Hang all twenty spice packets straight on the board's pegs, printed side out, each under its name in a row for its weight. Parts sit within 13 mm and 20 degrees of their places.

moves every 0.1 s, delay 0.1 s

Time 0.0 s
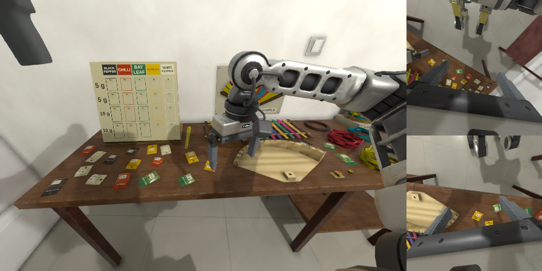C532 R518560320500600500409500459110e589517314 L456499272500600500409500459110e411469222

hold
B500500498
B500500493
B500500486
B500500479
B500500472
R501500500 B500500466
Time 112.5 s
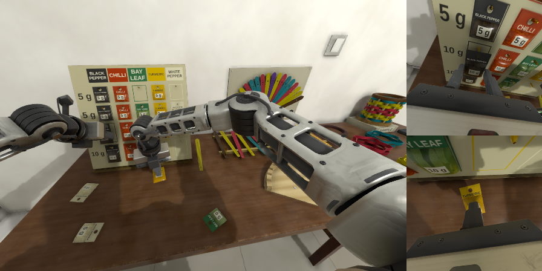C532 R455599345499599512594497534000e525528325 L409564357488564576599500515045e384536250

R501502493
R502502491500500500500e502494500
R502502489e502494500
R503502490
R502502492
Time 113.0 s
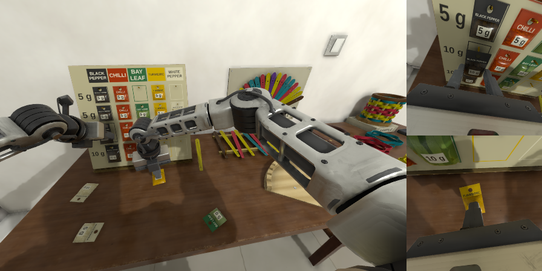C532 R456599340498599512594497534000e526526325 L409564357488564576599500515045e384536250

R501502494
R501500497
R501497498499500500500
R500492498493500499500
R500490496488500498500
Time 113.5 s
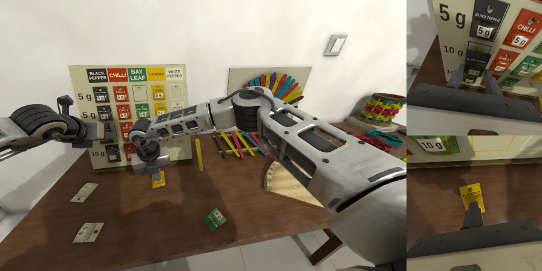C532 R456599338499599510594498534000e526525325 L409564356488564576599500515045e384536250

R500494497491500499500
hold
hold
hold
R500500500500500500540
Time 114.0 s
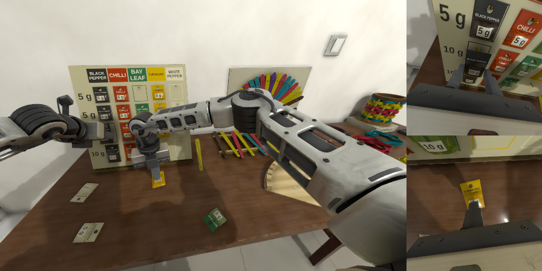C532 R456596337500600500594500534000e526526325 L409564356488564576599500515045e384536250

R500500500500500500540
R500500500500500500540
R500500500500500500520
hold
hold
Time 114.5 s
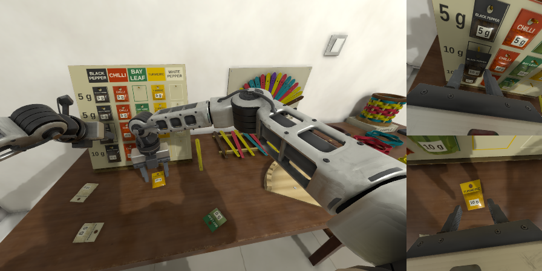C532 R456596337500600500594500534059e526526325 L409564356488564576599500515045e384536250

R501501500 L499501502
R501503502 L498502507500500502500
R500507502500500499500 L498504511
R500512501 L499504513
R500512500 L498505511
R500509500 L499504508
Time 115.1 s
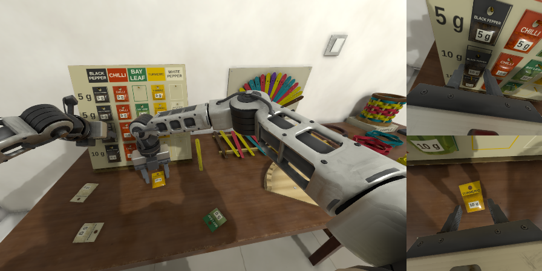C532 R457600338501600500594499534059e525529325 L408566361487564576599502515045e387536254

R499505500 L499502505
L500501502
R500500500
hold
hold
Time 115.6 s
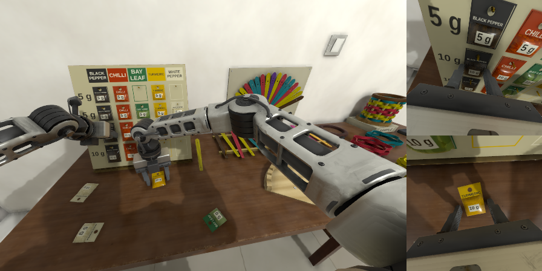C532 R456602338501600500594499534059e525529325 L408567363487564576599502515045e388537255

R500500500500500500483 L500500500500500500513
hold
hold
hold
R500498500 L500499498
R500493500500500500497 L500498495
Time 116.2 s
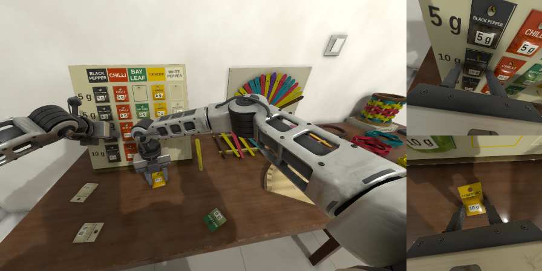C532 R456602338501600500594499534045e525529325 L408567363487564576599502515058e388537254

R500486501502500501500 L501496491
R501480502505501501500 L503495485
R502478507512502502500 L501497479498501500500e490494486
R502480512523503504500 L498501475494502500500
R503483517533505507500 L493509471490503500500
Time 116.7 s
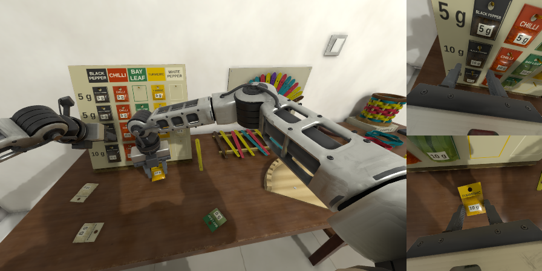C532 R457592341497598520595496531044e528520325 L408566353488567573599503514058e383535248

R505486521541506509500 L488518469485506499500
R506489523544506511500 L484525468481507499500
R504489524544506512500 L482529467479508499500
R503489523539505512500 L482529469480508498500
R501492520531502511500 L484526473483507497500
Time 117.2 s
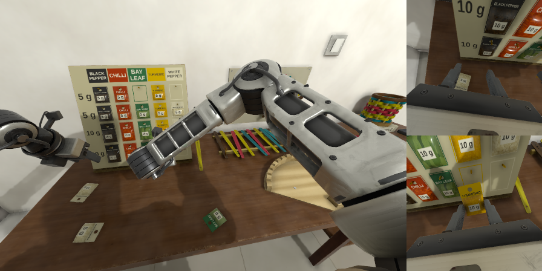C532 R460585353487553584598496517044e524514322 L399579336498588548600503499058e379535241

R500496516520501507500 L489519479487506498500
R500499510510501503500 L493512487491504499500
R500500505504500501500 L496507493495502500500
hold
L500500500
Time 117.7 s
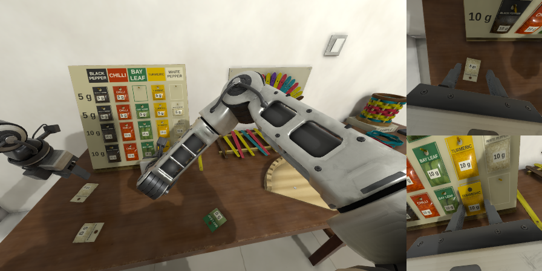C532 R460584358485534593599500516044e521518322 L396585329502594534600500492058e379536240

hold
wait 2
R499501504
R498503509500501500500
R498505512
R498505512
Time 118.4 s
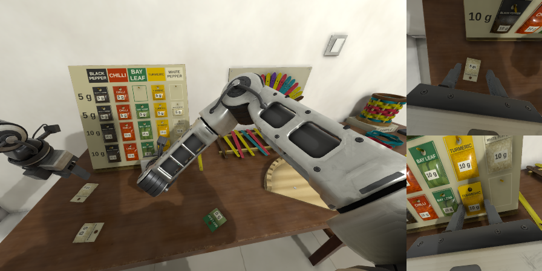C532 R459586361486534593599500515044e521520322 L396585329502594534600500492058e379536240

R499505510
R499504507
hold
hold
hold
R500500500499500500513
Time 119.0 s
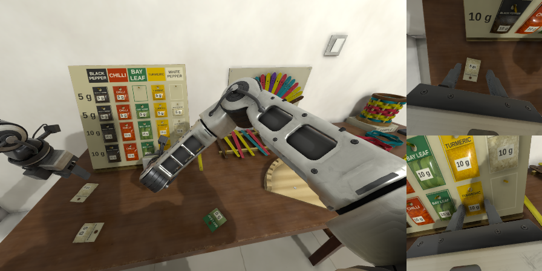C532 R459587365486534593599500515044e521521323 L396585329502594534600500492058e379536240

hold
hold
hold
R501499497
R501497493 L500501500
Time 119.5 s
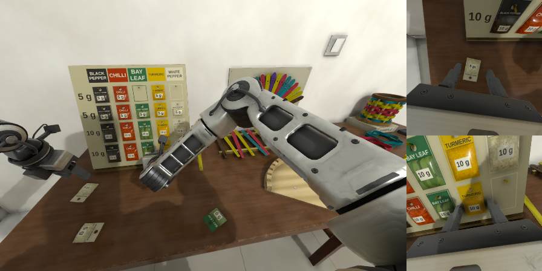C532 R459587364486535592599500515057e521521323 L396585329502594534600500492058e379536240

R503495486500500499500e498493498 L500502500
R506493478499499497500e499487497 L500504500
R512493471496496490500e504481497 L500504500
R519497468491491480500e512475498 L500504500
R526500467487486472500e518469497 L500504500
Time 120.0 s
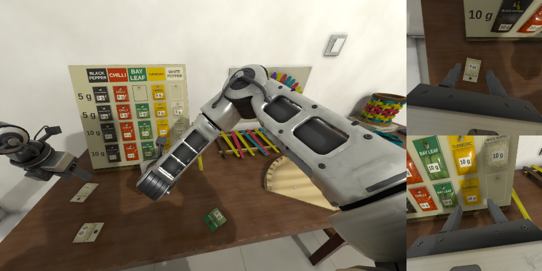C532 R464584351485544589596485523057e523512321 L396587329502594534600500492058e379536240

R531503467483481466500e523465495 L500505500
R534505466481476464500e531471497 L500505500
R535505465481473465500e539481501 L500505500
R535505465480469468500e541485499 L500505500
R535505465479467471500e544492500 L500505500
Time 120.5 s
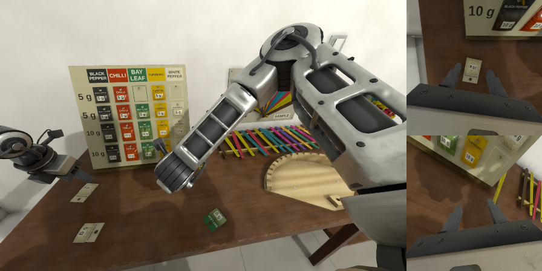C532 R483586332490578561551451571057e541499320 L396590329502594534600500492058e379538240

R535505465479465474500e544496499 L500505500
R535505466478462477500e542498497 L500505500
R534505466478461481500e546510500 L500504500
R534506466477460485500e545517500 L500503500
R531508469479464489500e537517499 L501503500
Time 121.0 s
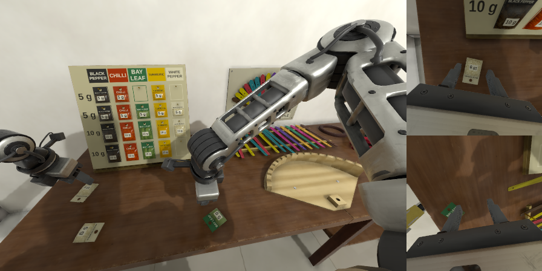C532 R502589313497598519472481594057e565501320 L395592329502594534600500492058e379538240

R523508475483471494500e529521500 L500502500
R516508484488480497500e520521501
R508508493494490498500e508512502
R502505497e500505502
hold
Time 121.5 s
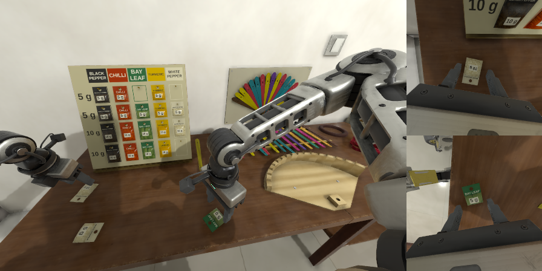C532 R509593305500600500443500582057e574509320 L396592329502594534600500492058e379539240

R500500501500500500500
hold
R500500500
R500505500 L500504500
R501512501 L501512500500499499500
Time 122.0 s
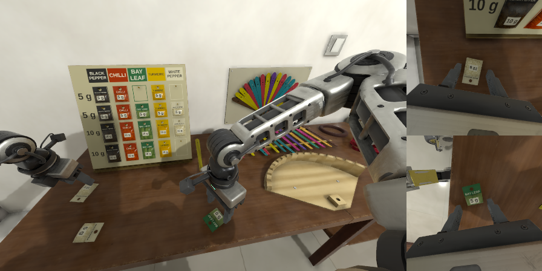C532 R509594305500600500443500582057e574510320 L396593329502594534600500492058e379539240

R501517501 L501517499
R500517500e497516505 L500517499
R499514500e500517505 L499514500
R500509500 L500509500
R500505500 L500504500
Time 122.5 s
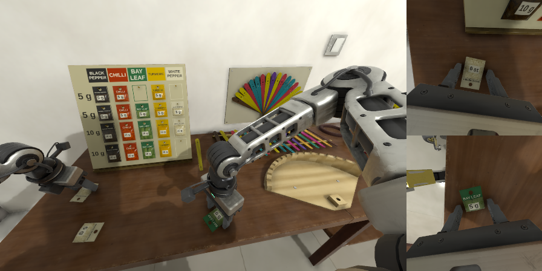C532 R509601305500600500443500582057e573516323 L396601329503594534600500493058e379542240

L500502500
hold
hold
R500500500500500500484 L500500500500500500484
hold
hold
